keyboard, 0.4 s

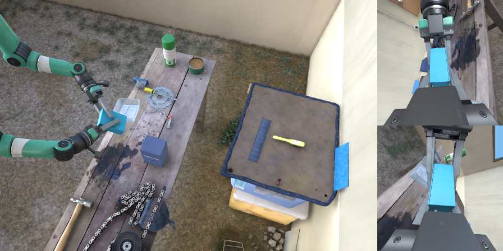R -316 969 577, 55 42 72, 59 -81 2, 37. L -341 951 595, 54 36 -76, -59 81 -4, 37. Base. Camera 1788, 0 86 51, 100 0 0

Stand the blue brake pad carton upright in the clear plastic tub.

R> z26 L> r1 x4
